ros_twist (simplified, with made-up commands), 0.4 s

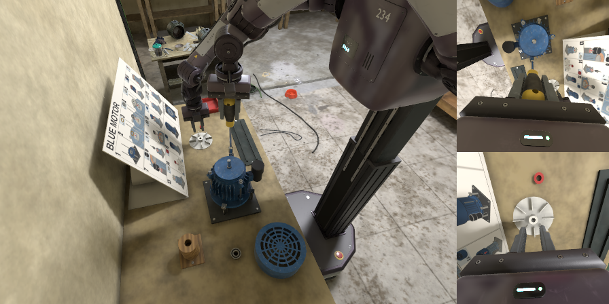R 537 -335 84, 0 0 -100, -100 0 0, 26. L 450 -62 365, 2 0 -100, 95 -30 1, 33. Base. Camera 570 475 821, -13 -65 -75, -97 23 -3

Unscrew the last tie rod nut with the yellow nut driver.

right_twist: {linear: {x: 0.000, y: 0.000, z: 0.000}, angular: {x: 0.00, y: 0.00, z: 0.00}}
right_gripper: {position: 0.026}
left_twist: {linear: {x: 0.006, y: -0.006, z: 0.000}, angular: {x: -0.01, y: 0.02, z: -2.20}}
left_gripper: {position: 0.000}
cmd_vel: {linear: {x: 0.000, y: 0.000}, angular: {z: 0.000}}
